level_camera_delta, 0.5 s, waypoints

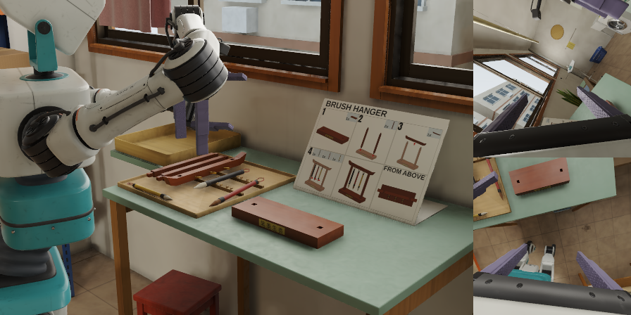R -104 373 1300, 0 100 0, 40 0 -92, 128. L -10 341 1551, 83 -9 -55, -26 81 -53, 128. Base. Camera 679, 0 30 95, 100 1 0

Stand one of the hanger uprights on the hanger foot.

R500500500 L518553686464425531500 B500500500
